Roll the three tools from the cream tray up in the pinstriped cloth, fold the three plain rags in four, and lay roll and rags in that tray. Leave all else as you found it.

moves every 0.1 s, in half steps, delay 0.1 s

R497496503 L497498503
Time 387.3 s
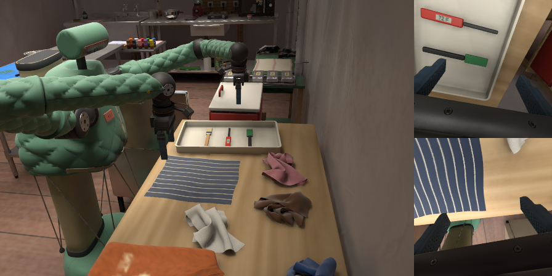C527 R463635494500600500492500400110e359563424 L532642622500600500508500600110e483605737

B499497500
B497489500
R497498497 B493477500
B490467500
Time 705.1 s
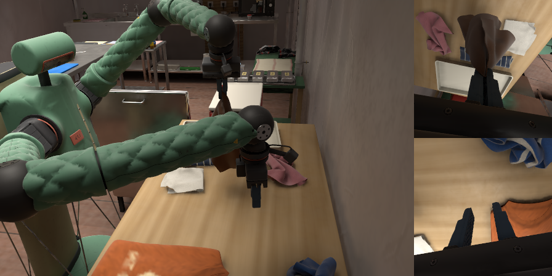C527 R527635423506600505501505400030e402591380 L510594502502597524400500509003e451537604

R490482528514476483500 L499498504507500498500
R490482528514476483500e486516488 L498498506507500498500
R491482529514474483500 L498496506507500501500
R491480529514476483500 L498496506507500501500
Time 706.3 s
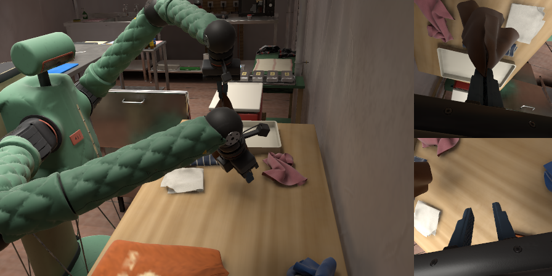C527 R522625440528584546559523422031e390602371 L510594504503592539400500509003e450536597

R488482527516476484500 L498496506506500499500
R488478529515476482500 L501496506507500498500
R487480528514476483500 L501498506507500498500
R487482528514476483500 L498498506508500499500
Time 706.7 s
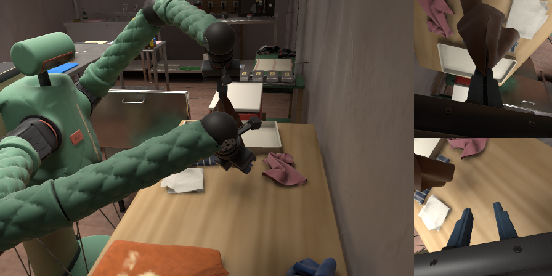C527 R520622446528575560574522437033e388606369 L510594505504590543400500509003e449536595

R487480528514476483500 L498496506507500501500
R485480527516476484500 L498496506506500499500
R484480528516474484500 L498496506507500498500e503510469
R484480528514474483500 L498496506507500498500e501510467
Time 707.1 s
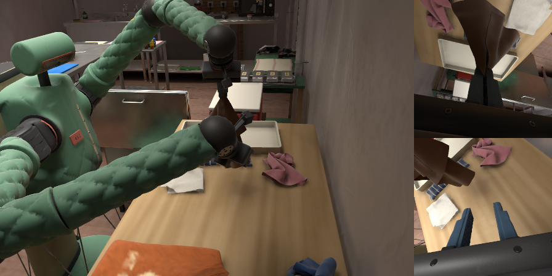C527 R517618451524564573587519454033e388610369 L510594506504588548400500509003e448536592

R485480527514476483500 L498496506506500499500
R485482527514476483500 L498498506507500501500
R485482527514476483500e519514505 L498498506508500499500
R485480527516476484500e520510507 L499498504507500498500
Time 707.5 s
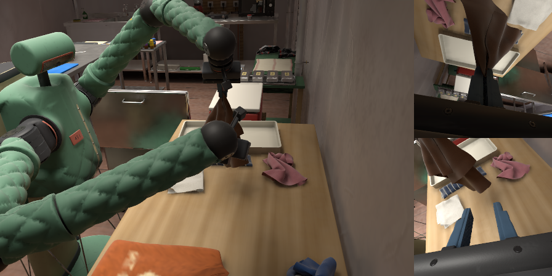C527 R514615457517554583596510473033e389613369 L510594506504585553400500509003e447535589

R485480524514478486500 L498496506506500499500
R486484520512480486500 L498496506506500499500
R490488515508486491500
R494492510505492494500
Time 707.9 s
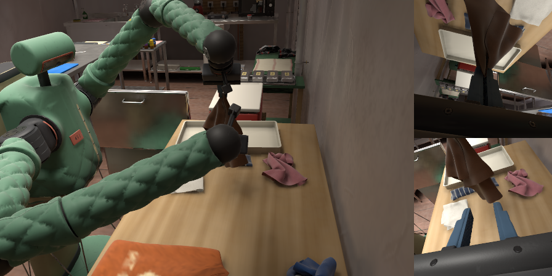C527 R512612460510545589599503488033e391615369 L511594507505583556400500509003e447535588

R496494507
hold
R497496503
hold
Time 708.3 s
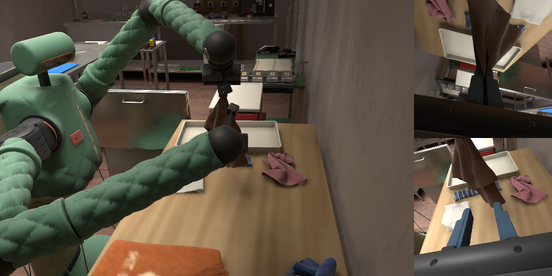C527 R511612462508542590600500491033e391615369 L511594507505582557400500509003e447535588

L497498503
hold
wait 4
L497496503500504500500
R498498506500498500500 L500496503500506500500
